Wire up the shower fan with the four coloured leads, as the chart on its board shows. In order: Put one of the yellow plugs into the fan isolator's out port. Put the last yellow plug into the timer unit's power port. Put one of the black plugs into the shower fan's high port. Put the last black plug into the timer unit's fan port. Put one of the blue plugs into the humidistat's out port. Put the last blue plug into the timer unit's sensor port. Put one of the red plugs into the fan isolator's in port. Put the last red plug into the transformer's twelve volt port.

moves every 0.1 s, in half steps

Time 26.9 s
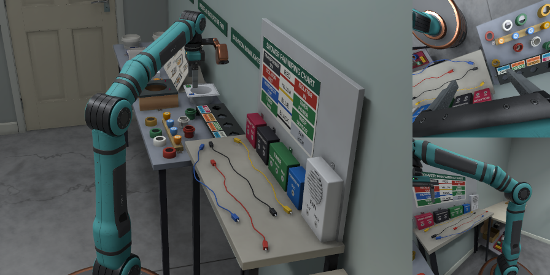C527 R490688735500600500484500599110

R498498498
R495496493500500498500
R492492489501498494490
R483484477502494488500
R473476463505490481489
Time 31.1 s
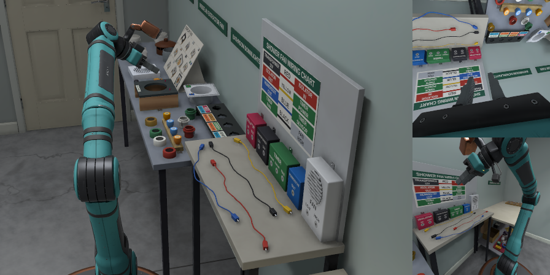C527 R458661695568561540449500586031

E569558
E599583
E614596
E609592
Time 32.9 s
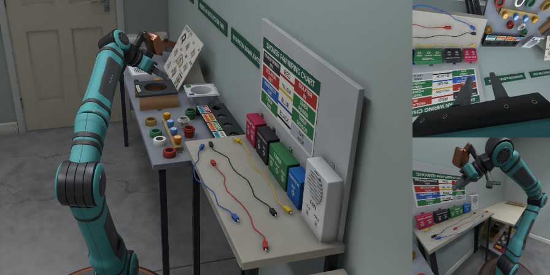C527 R466669698561563548438500579038

R561564528500468500504
R564566529500466500500
R564566528500466500500
R565566528500466500503
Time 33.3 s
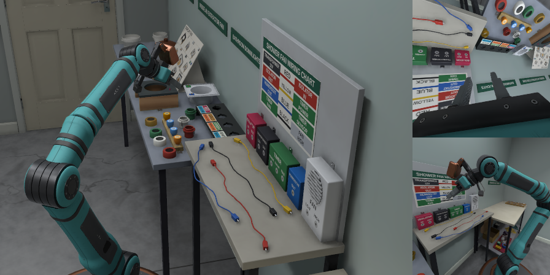C527 R476680703551563558425500566045

R570570528499466501500
R575574531498464501504
R581580534498462501500
R587586535500458500504
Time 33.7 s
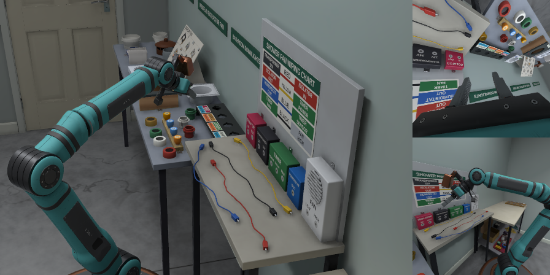C527 R488692708537564567413500549053

R589588535500456500500
R590592534500454500503
R590590534500454500500
R590592535498454501504
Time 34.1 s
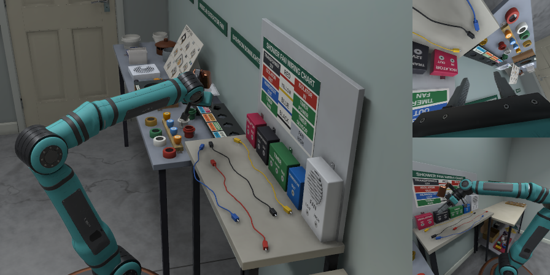C527 R503707714519565574403499526060

R591590533498454499500
R590590533498454499504
R588590532498456498500
R585588530498456500503
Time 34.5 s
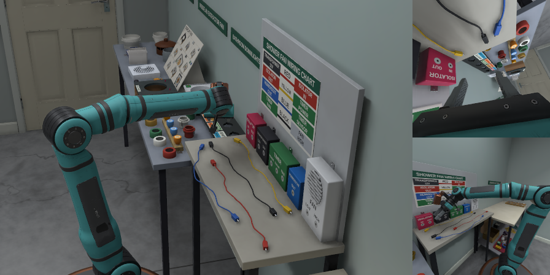C527 R518722719500566575400500501067

R579582527498460500500
R569574524498464500500
R557560519500470500500
R545548514500476500500
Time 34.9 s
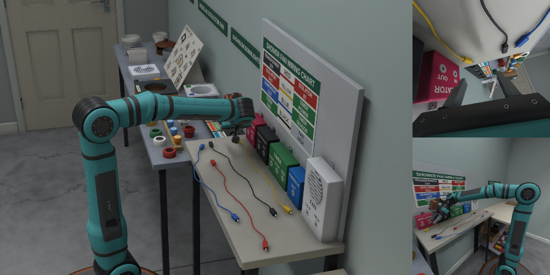C527 R529734723485567573402500481067

R533532510500482500500
R521520507500488500503
R512510503
R504504499
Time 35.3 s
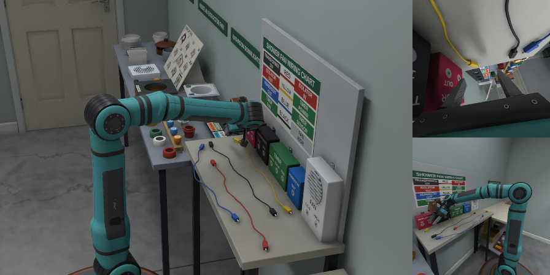C527 R533738724480567572403500474070

hold
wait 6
R497496495
hold
hold
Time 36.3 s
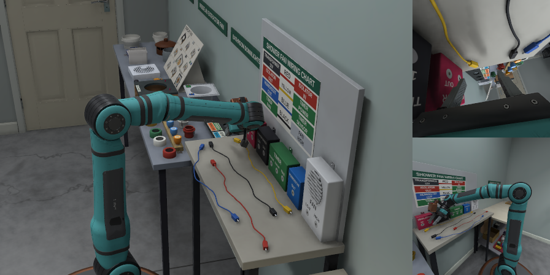C527 R533738724480567572403500474070

hold
hold
R499506502
R503516505498500499497
R505534512
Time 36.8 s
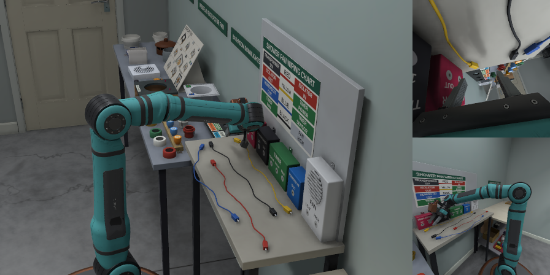C527 R533740724480567572403500474067

R506548516500502500500
R504556516
R501552513
R498540508
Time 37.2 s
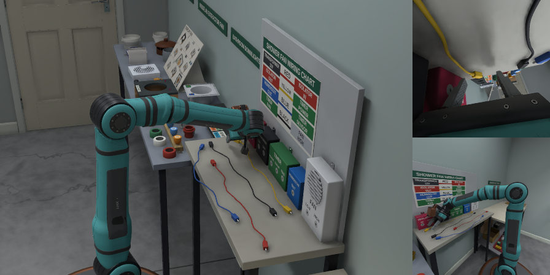C527 R534748727481567572403500475067

R497528505
hold
R498506500
R499500498
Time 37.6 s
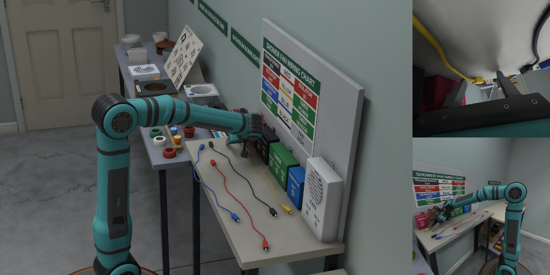C527 R534751728481567572403500475067

R499498498500500500497
hold
hold
R499498498500500498497
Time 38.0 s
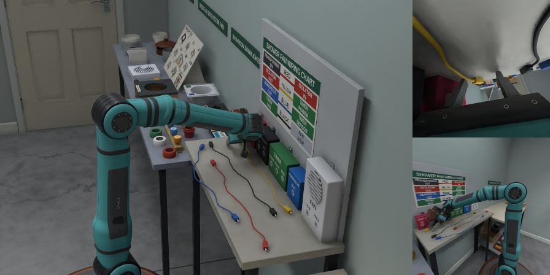C527 R534751728481567572403499475064

hold
R499498498500500500497
hold
R498496500500500500497
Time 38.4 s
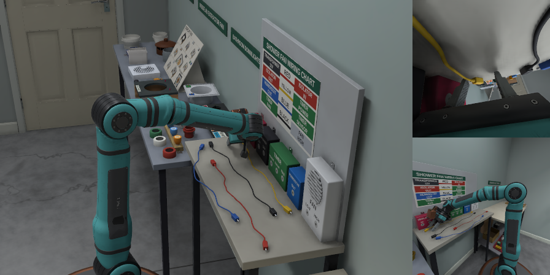C527 R534752728481567572403500475055

hold
R498496500500500500497
hold
R499498498500500500497
